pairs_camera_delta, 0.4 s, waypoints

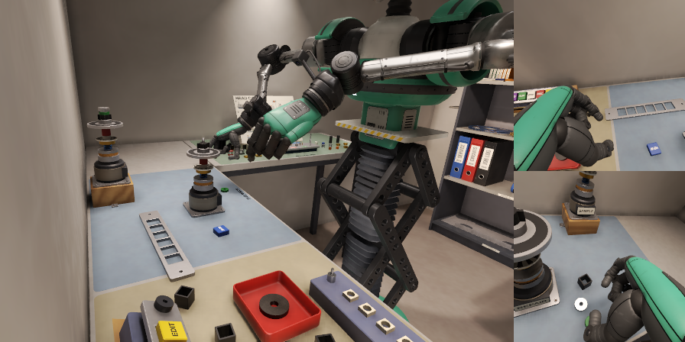R -115 -36 1032, -12 99 -3, -98 -11 19, 23, tips 17 20 106, 17 73 108, 6 43 74, -10 40 66, -21 39 60. L 9 -34 619, -37 70 60, 73 -17 66, 19, tips 15 -23 124, 15 -71 126, 6 -43 74, -10 -41 66, -21 -39 59. Base. Camera 408, 5 -95 -31

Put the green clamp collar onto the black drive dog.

R: position x=+6 y=+69 z=+52 rotation rx=+0.0 ry=+0.1 rz=+0.0 grip=+1 thumb thumb_x=+0 thumb_y=+0 thumb_z=+0 index index_x=+0 index_y=+0 index_z=+0 middle middle_x=+0 middle_y=+0 middle_z=+1 ring ring_x=+0 ring_y=+0 ring_z=+0 little little_x=+0 little_y=+0 little_z=+0 | L: position x=+0 y=+0 z=+0 grip=-1 thumb thumb_x=+0 thumb_y=+0 thumb_z=+0 index index_x=+0 index_y=+1 index_z=+0 middle middle_x=+0 middle_y=+0 middle_z=+0 ring ring_x=+0 ring_y=+0 ring_z=+0 little little_x=+0 little_y=+0 little_z=-1 | base forward=+0 left=+0 turn_left=+0.0
